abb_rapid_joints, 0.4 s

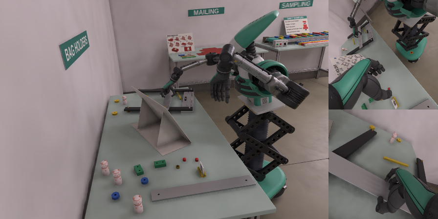R joints 74 77 -72 103 66 -56 51, 548 -356 34, -7 20 -98, 96 -26 -12, 30, tips 16 16 110, 15 79 111, 6 45 63, -10 43 56, -22 42 51. L joints 116 80 -71 97 119 -115 -62, 386 398 307, 1 28 -96, 3 96 28, 59, tips 15 -10 125, 21 -84 126, 4 -84 126, -12 -84 122, -28 -86 109. Torso joints 196. Base. Camera 749 1300 717, -9 -90 -43, -99 13 -7
T_ROB_R: MoveAbsJ [74.2,76.7,-72.2,103.4,66.3,-55.8,51.3], vmax, fine, tool0;
T_ROB_R: g_MoveTo 30.4;
T_ROB_R: Set_thumb [15.8,16.2,109.7];
T_ROB_R: Set_index [15.4,78.6,110.6];
T_ROB_R: Set_middle [6.2,44.7,62.6];
T_ROB_R: Set_ring [-10.1,43.4,55.6];
T_ROB_R: Set_little [-21.9,41.7,50.8];
T_ROB_L: MoveAbsJ [115.7,80.1,-70.9,96.6,119.1,-115.2,-61.8], vmax, fine, tool0;
T_ROB_L: g_MoveTo 59.1;
T_ROB_L: Set_thumb [14.6,-9.7,124.8];
T_ROB_L: Set_index [21.0,-83.6,125.7];
T_ROB_L: Set_middle [3.7,-83.8,125.8];
T_ROB_L: Set_ring [-12.4,-83.8,121.9];
T_ROB_L: Set_little [-27.5,-86.2,109.0];
Set_torso [196.2];
Set_base [0.0,0.0,0.0];

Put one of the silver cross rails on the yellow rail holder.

T_ROB_R: MoveAbsJ [74.2,76.7,-72.2,103.2,66.4,-55.8,51.1], vmax, fine, tool0;
T_ROB_R: g_MoveTo 15.5;
T_ROB_R: Set_thumb [17.2,39.8,100.1];
T_ROB_R: Set_index [19.3,56.1,102.0];
T_ROB_R: Set_middle [6.2,44.7,62.5];
T_ROB_R: Set_ring [-10.3,43.7,55.3];
T_ROB_R: Set_little [-21.2,40.8,51.7];
T_ROB_L: MoveAbsJ [115.7,80.3,-70.9,96.7,119.2,-115.2,-61.8], vmax, fine, tool0;
T_ROB_L: g_MoveTo 59.4;
T_ROB_L: Set_thumb [14.7,-9.8,124.8];
T_ROB_L: Set_index [21.0,-83.8,125.8];
T_ROB_L: Set_middle [3.7,-84.0,125.8];
T_ROB_L: Set_ring [-12.4,-84.0,121.9];
